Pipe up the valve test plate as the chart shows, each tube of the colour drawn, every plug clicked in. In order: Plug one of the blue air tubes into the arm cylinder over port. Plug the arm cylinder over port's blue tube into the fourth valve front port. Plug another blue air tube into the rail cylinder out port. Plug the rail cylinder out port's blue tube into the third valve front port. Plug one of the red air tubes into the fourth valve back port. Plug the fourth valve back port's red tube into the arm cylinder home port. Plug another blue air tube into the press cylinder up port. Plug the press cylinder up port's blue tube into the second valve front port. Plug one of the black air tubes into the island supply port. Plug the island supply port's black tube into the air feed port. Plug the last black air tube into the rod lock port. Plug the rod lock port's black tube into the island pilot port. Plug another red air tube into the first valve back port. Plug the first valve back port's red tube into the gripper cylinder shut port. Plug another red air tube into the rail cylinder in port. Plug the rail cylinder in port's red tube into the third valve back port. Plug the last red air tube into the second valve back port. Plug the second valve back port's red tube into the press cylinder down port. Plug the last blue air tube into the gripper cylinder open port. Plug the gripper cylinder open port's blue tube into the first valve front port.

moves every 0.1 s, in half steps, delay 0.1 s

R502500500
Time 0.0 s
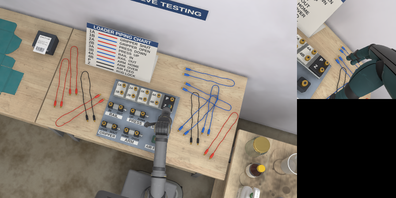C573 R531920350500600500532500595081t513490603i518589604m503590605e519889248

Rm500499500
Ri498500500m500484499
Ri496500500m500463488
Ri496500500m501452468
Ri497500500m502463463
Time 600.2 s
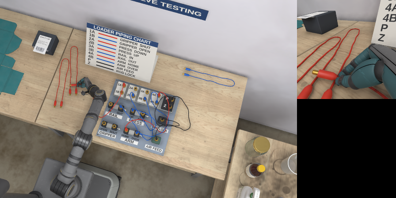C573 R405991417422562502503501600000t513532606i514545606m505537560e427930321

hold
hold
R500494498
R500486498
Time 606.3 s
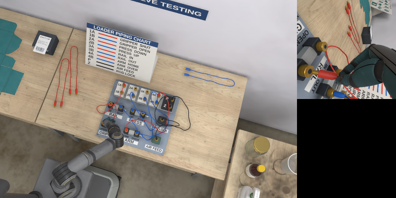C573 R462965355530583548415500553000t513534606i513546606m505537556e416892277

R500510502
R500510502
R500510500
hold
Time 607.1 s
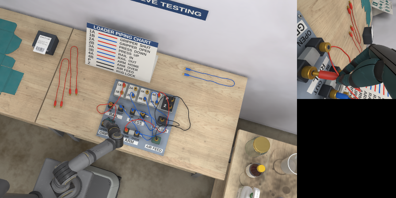C573 R461968355530583548415500553000t513534606i513546606m505536557e416892278

R502500490i502488496
R504500484t501510497m500501499
R503500480i502487496
R503500480
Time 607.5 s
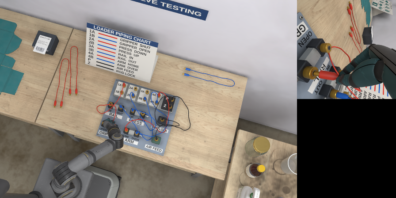C573 R462967353530582548415500553000t513534606i513546606m505537557e416892277

R503502480m500500499
R504502484
R505504489493500504500
R505502495478500513500
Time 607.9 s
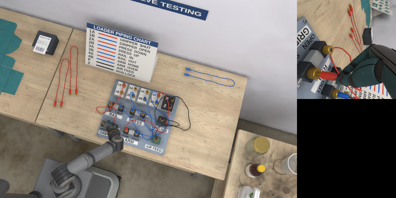C573 R462967350530582548415500553000t513533606i514545606m505537556e415891276

R505502503461500524500
R508502508447500533500
R508504510440500537500
R508504508442500536500
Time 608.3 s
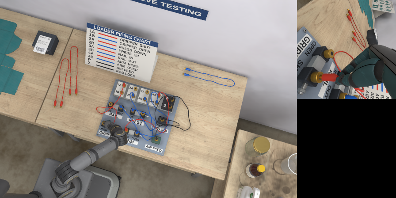C573 R462967350519593531415500552000t513533606i514545606m505537556e418893279

R507506506455500526500
R505506503472502516500
hold
hold
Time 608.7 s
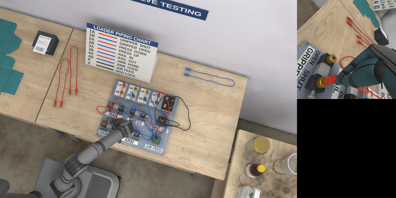C573 R462967350505600508415500552000t513533606i514545606m505537556e426898287

hold
R500506500
hold
R502512500
R502518500
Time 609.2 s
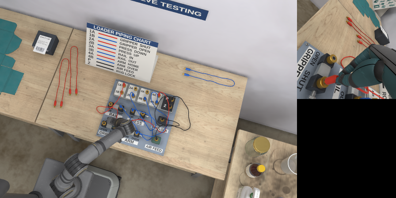C573 R462967350505600507415500553000t513533606i514545606m505537556e427898287

R502524500
R502526500
R502530500
R502532500
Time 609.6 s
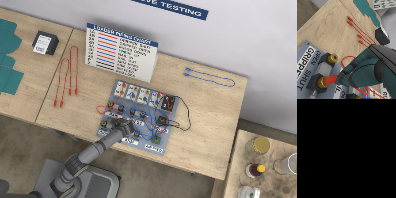C573 R462968350505600508415500553000t513533606i514545606m505537556e427898288

R502532500
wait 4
R502516500
R502508500t501507498i501493498m500500501
R502502500t500500498i500501499m500499504
